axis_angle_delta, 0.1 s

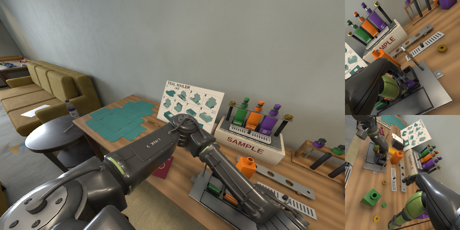R 392 -401 240, 0 0 -100, 47 88 0, 96, tips 15 -12 123, 23 106 124, 6 106 125, -10 40 66, -21 39 60. L 365 -108 66, 8 0 -100, -100 1 -8, 0, tips 15 -38 124, 23 -52 125, 6 -52 125, -10 -42 56, -22 -42 51. Base. Head 34 35. Camera 95 46 543, 68 46 -57, 56 -83 0

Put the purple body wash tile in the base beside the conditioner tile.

right position: 0.0 0.0 0.0; thumb: 0.0 0.0 0.0; index: -0.1 0.0 0.0; middle: -0.1 0.0 0.0; ring: 0.0 0.0 0.0; little: 0.0 0.0 0.1
left position: 0.2 0.0 -0.4; rotation: 0.04 0.83 -0.56 0.7; thumb: 0.2 -1.4 -0.5; index: -0.1 0.7 -0.2; middle: 0.0 0.7 -0.4; ring: 0.0 0.1 0.0; little: 0.0 0.0 0.0
base: 0.0 0.0 0.0
